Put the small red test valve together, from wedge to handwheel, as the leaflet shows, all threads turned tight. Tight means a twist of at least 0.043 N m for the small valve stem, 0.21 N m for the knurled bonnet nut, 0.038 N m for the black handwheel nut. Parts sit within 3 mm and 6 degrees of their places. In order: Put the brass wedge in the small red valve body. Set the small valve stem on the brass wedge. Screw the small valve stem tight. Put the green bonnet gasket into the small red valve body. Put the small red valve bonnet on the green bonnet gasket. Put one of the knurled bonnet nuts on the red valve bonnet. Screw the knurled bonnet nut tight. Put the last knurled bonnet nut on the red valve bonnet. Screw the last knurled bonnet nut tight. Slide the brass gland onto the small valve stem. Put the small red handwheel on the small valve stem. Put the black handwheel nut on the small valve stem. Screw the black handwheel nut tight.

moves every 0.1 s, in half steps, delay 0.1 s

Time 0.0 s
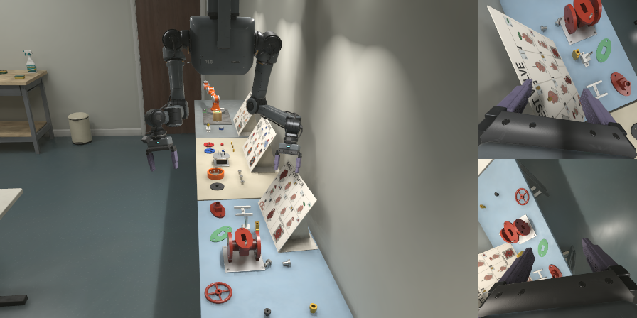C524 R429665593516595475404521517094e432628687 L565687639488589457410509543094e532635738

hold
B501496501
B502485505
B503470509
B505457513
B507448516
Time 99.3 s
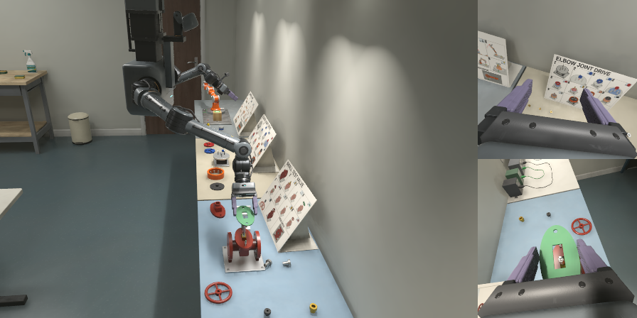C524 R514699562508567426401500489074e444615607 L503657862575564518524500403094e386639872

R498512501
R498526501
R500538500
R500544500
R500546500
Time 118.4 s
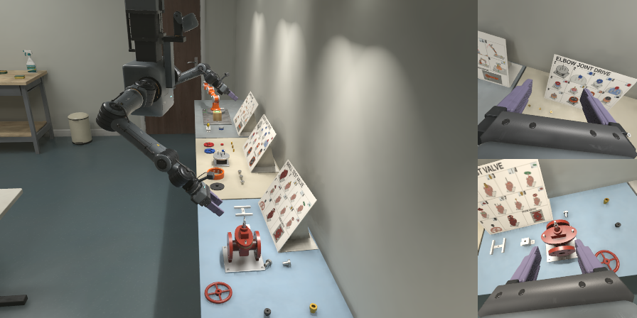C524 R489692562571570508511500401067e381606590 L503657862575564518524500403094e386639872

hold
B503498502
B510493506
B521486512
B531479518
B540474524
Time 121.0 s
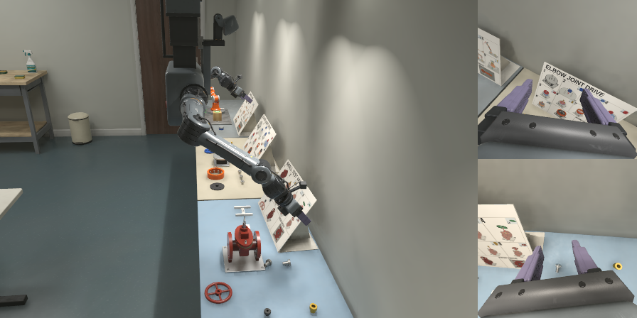C524 R571697553560577520536496407049e465607557 L524657849569564534544500410094e408639834

R467550502482482526500
R467550502483482528500
R465550504485482527500
R467550502485482527500
R465550503485480529500
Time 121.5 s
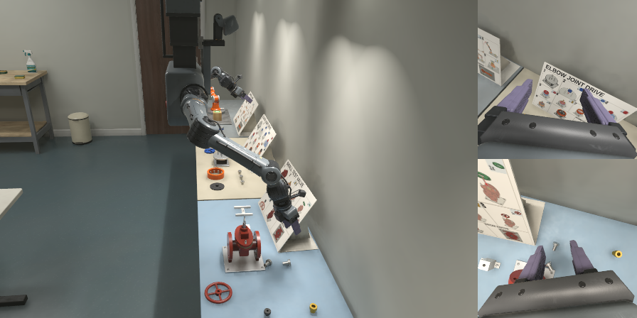C524 R562711554535592514553493416049e473610559 L525657849569564534544500410094e408639834

R465548504487480528500
R465548503487480528500
R464548501490480529500
R467546502492480529500
R467546502492480529500
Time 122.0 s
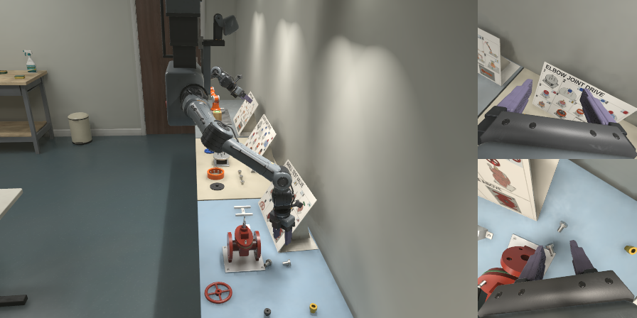C524 R552725554507600507570500428049e486616563 L524657849569564534544500410094e408639834

R467544502492482529500
R471538502493484526500
R479530501495486521500
R485520501498492511500
R492510501498496507500
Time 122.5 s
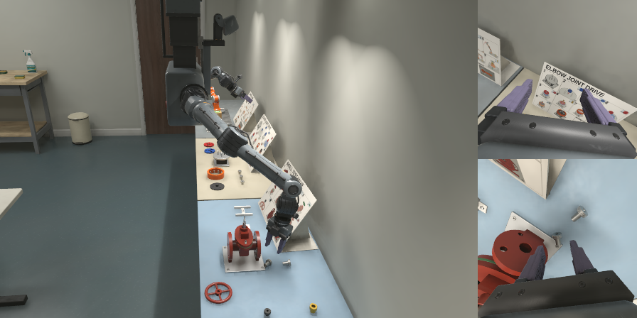C524 R544736555481598500579515441049e500624572 L524657849569564534544500410094e408639834

Re509498507
hold
hold
hold
R500502500
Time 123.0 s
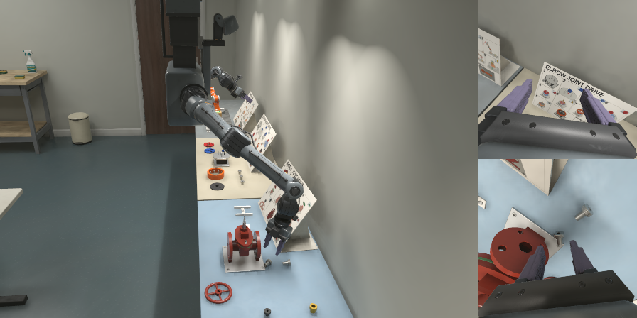C524 R543738555478598499580517442049e502624573 L524657849569564534544500410094e408639834

hold
R498512501500502500493
R494530500497504499500
R492544501497506499500
R494546500498506501500
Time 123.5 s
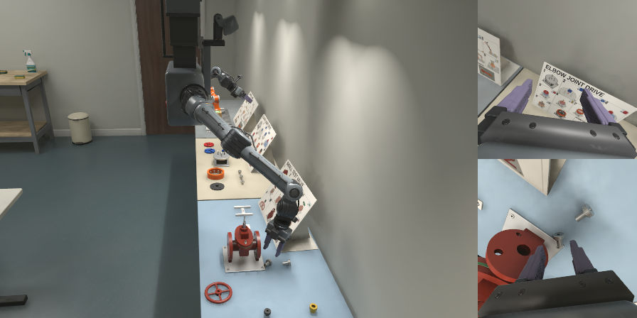C524 R542741555478598498579516441048e503626574 L525657849569564534544500410094e408639834

R496544501498504501500
R496542500
R496536500
R498526501
R500518500
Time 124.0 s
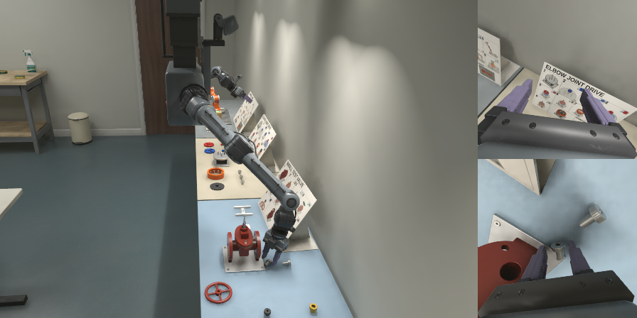C524 R541753555478598498577516438042e506634580 L524657849569564534544500410094e408639834

R499510498
R499506498
hold
hold
R500500500500500500460
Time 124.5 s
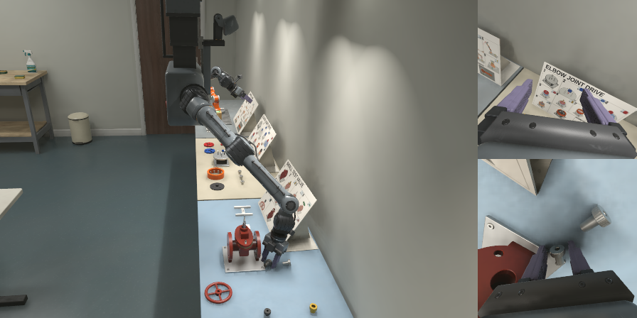C524 R541756555478598498577516438042e507637581 L524657849569564534544500410094e408639834

R500500500500500500460
R500500500500500500460
hold
R500498500500500500469
hold
R502500499
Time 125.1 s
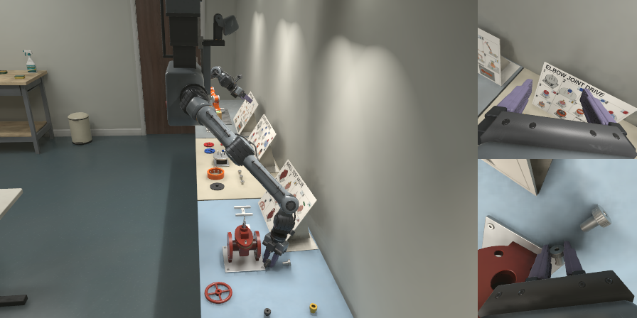C524 R541756555478598498577516438027e507637581 L524657849569564534544500410094e408639834

hold
hold
hold
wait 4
R498498501
hold
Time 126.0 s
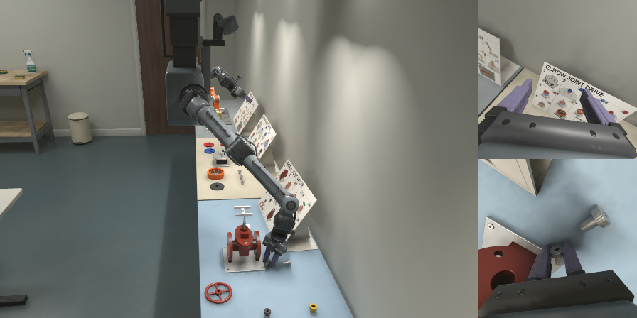C524 R541756555478598498577516438027e507637582 L524657849569564534544500410094e408639834

hold
hold
R501478502
R500452500
R499428496
